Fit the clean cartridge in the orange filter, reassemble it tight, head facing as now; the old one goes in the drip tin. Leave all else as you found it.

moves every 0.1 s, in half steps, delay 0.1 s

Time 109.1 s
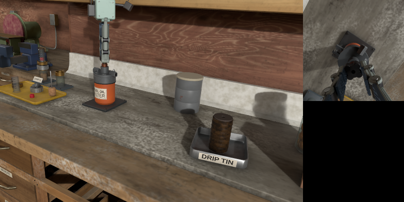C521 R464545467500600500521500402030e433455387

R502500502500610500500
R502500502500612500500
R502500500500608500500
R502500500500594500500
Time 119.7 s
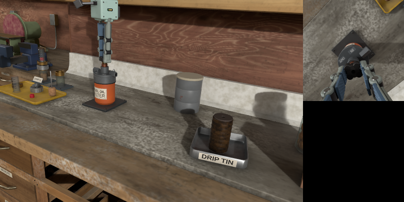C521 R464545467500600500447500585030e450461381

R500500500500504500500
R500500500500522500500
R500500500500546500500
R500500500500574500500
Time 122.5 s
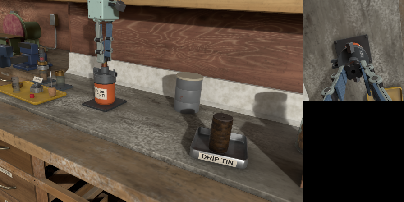C521 R464546467500600501456500410030e428456389

R502502500500566500500
R502502500498590500500
R502502500498574500500
R502502500498546500500
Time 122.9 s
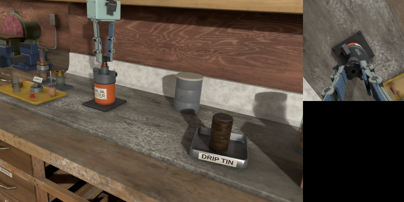C521 R464546467500600501427500431030e426457390

R502500500498522500500
hold
hold
R502500500498496500518
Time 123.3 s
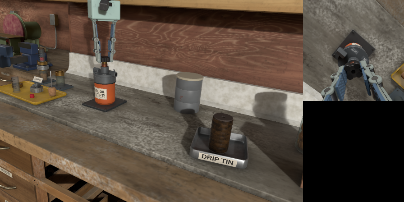C521 R464546467500600501410500456030e425457391

R502500500498490500500
R500502500500480500500
R498502500500468500500
R498500500500438500500
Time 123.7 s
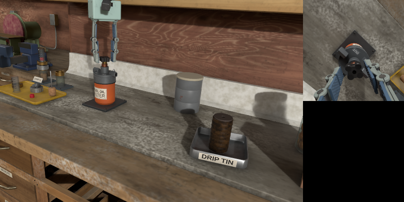C521 R465546467500600500414500450048e425457391

R500500500500406500500
R500498500500392500500
R500498500500390500500
R500500500500388500500
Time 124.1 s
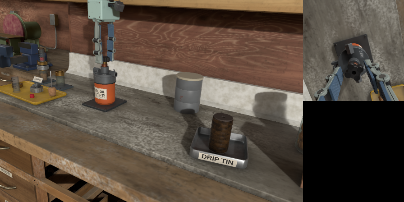C521 R465546467500600500450500414048e428456389

R500502500498388500500
R498500500498388500500
R500500500500390502500
R500500500500390502500
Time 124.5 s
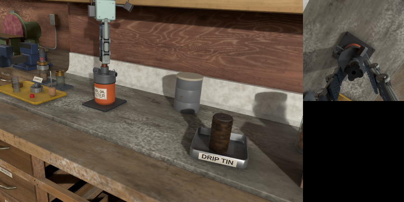C521 R464546467501600500541500409048e433456388

R500500500500390500500
R500500500500390500500
R500500500500388500500
R500500500500388500500
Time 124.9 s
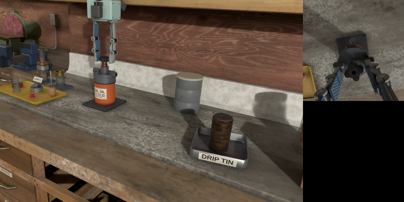C521 R464546467500600500595500469048e437456386

R500500500500394500500
R500500500500424500500
R500500500500456500500
R500500500500480500500
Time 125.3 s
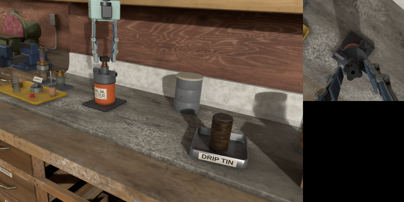C521 R464546467500600500591500540048e441457384

hold
hold
hold
R500500500500500500460
R500500500500500500460
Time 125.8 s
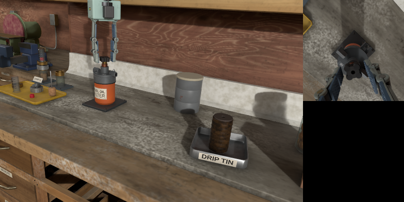C521 R464546467500600500588500548048e442457384

R500500500500500500460
R500500500500500500463
hold
hold
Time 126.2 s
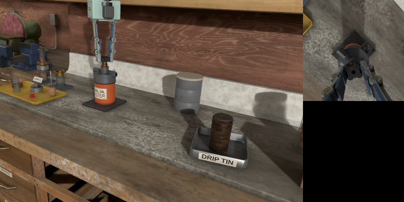C521 R464546467500600500587500549030e442457384

R500500502500512500500
R500500502500530500500
R500500502500558500500
R500500502500588500500
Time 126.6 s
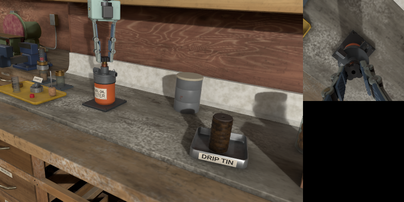C521 R464546467500600500592500539030e441457384

R500500502500592500500
R500500502500572500500
R500500502500546500500
R500500502500522500500
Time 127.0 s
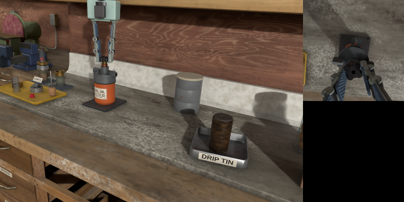C521 R464546467500600500598500482030e438456385

hold
hold
R500500502500534500500
R500500500500566500500
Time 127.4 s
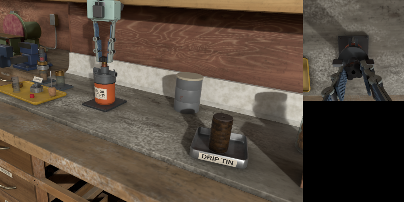C521 R464546467500600500596500474030e438457386

R500500500500580500500
R500500500500576500500
R500500502500550500500
hold
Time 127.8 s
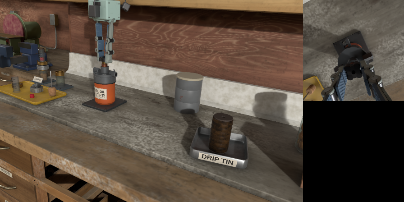C521 R464546467500600500573500432030e435456387

hold
hold
R500500500500508500525
hold
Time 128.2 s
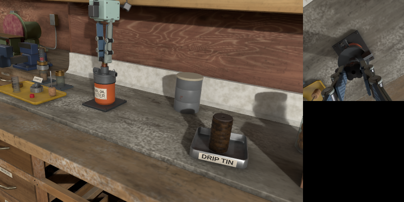C521 R464546467500600500568500427030e435456387

hold
hold
R500502500
hold
